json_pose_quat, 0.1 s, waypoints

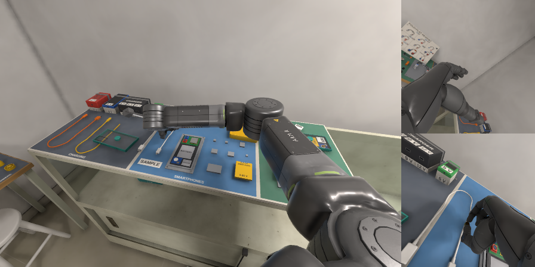R 609 -207 26, 21 -1 -98, 70 -70 16, 1, tips 18 34 106, 18 57 108, 7 45 65, -10 41 58, -22 41 53. L 411 406 376, 80 -60 0, -60 -80 -4, 96, tips 15 12 123, 21 -106 124, 4 -106 125, -13 -107 122, -28 -104 102. Base. Head -32 39. Camera 66 -44 468, 66 -41 -63, -52 -85 0
{"right": {"position": [0.609, -0.207, 0.026], "rotation": [0.044, 0.916, 0.388, 0.097], "gripper": 0.001, "thumb": [0.018, 0.034, 0.106], "index": [0.018, 0.057, 0.108], "middle": [0.007, 0.045, 0.065], "ring": [-0.010, 0.041, 0.058], "little": [-0.022, 0.041, 0.053]}, "left": {"position": [0.411, 0.406, 0.376], "rotation": [0.206, 0.668, -0.237, 0.675], "gripper": 0.096, "thumb": [0.015, 0.012, 0.123], "index": [0.021, -0.106, 0.124], "middle": [0.004, -0.106, 0.125], "ring": [-0.013, -0.107, 0.122], "little": [-0.028, -0.104, 0.102]}, "base": [0.000, 0.000, 0.000], "head": [-0.551, 0.675]}

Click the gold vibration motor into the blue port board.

{"right": {"position": [0.526, -0.192, 0.033], "rotation": [0.039, 0.917, 0.389, 0.083], "thumb": [0.018, 0.038, 0.104], "index": [0.019, 0.054, 0.106], "ring": [-0.010, 0.042, 0.057], "little": [-0.021, 0.041, 0.052]}, "left": {"position": [0.412, 0.406, 0.375], "rotation": [0.205, 0.668, -0.238, 0.675]}, "head": [-0.536, 0.673]}
